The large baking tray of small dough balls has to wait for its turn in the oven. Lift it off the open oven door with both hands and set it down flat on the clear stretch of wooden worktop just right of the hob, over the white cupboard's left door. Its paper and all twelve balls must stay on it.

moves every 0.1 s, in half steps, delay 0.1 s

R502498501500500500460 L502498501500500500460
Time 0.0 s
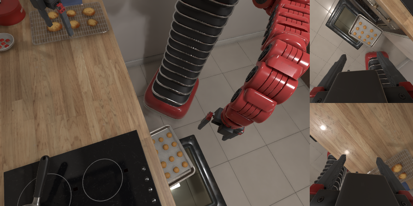C564 R423626381500600500410500543080e448563423 L562649292500600500410500543080e590578334

R502502492499502502460 L505500499499502502460
R500508479495504504460e502520485 L510502494498504503460
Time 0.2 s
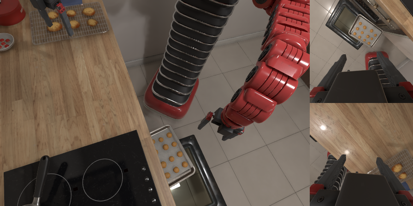C564 R423626381500600500410500543071e448563423 L562649292500600500410500543080e589578334

R500520456490508506464 L520506486496506507500
R499532433485512510500 L528510479494510510500
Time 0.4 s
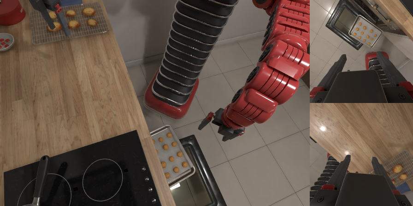C564 R423627379499600499410500544049e448564423 L562649292499600499410499544080e590578334

R499544409479518513500 L538514471494514515500
R502554393475522516500 L545516466493518517500
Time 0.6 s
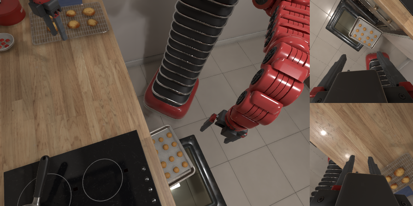C564 R422629374497600495412500547035e448567421 L564650290496600498411498546073e592580334

R504560380471528518500 L549516463493520519473
R509564376471530518500 L551514463493522519500
